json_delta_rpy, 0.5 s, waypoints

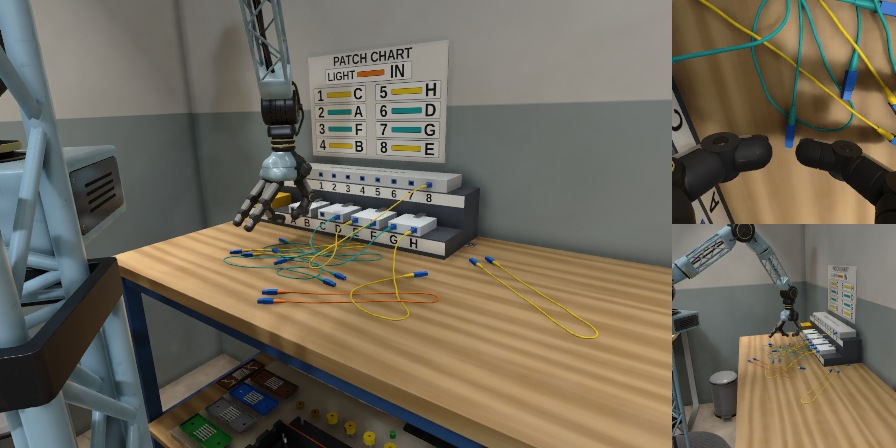R 669 -356 65, -1 0 -100, -43 90 1, 17, tips 0 -21 158, 30 124 157, 0 19 160, -30 125 157. Base. Camera -366 -271 347, 94 -19 -28, -21 -98 -4

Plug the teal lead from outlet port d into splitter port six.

{"arm": {"position": {"x": 7.4, "y": 16.7, "z": -5.6}, "rotation": {"roll": 0.0, "pitch": -0.8, "yaw": 3.9}, "thumb": {"thumb_x": 0.0, "thumb_y": -0.2, "thumb_z": 0.2}, "index": {"index_x": 0.0, "index_y": 0.3, "index_z": 0.1}, "middle": {"middle_x": 0.0, "middle_y": 0.6, "middle_z": -0.8}, "ring": {"ring_x": 0.0, "ring_y": 0.2, "ring_z": -0.6}}, "base": {"forward": 0.1, "left": 0.0, "turn_left": 0.0}}
